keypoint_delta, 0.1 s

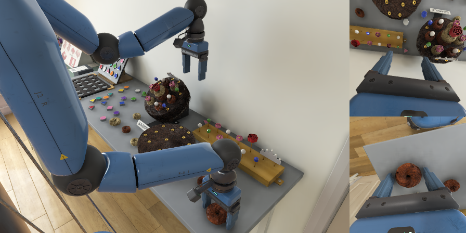R 113 605 421, 1 100 0, -64 1 77, 79. L 65 350 844, 0 100 0, -59 0 80, 78. Camera 620, -1 54 84, 100 2 0

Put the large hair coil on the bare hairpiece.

R500500500486500516513499483 L499500500517501478485501521
